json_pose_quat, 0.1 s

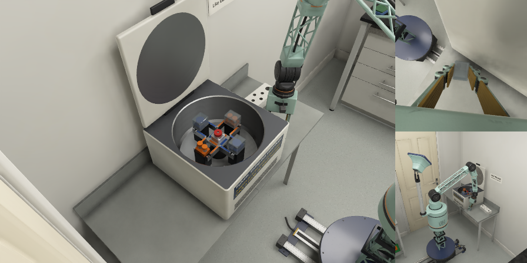R 28 -633 41, 23 11 -97, 43 -90 0, 44. Base. Camera 875 -255 1167, -44 -46 -77, -67 74 -6
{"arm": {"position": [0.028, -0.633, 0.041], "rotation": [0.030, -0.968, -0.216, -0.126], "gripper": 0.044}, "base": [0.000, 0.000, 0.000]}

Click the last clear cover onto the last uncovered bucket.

{"arm": {"position": [0.028, -0.633, 0.046], "rotation": [0.030, -0.968, -0.216, -0.127], "gripper": 0.034}}
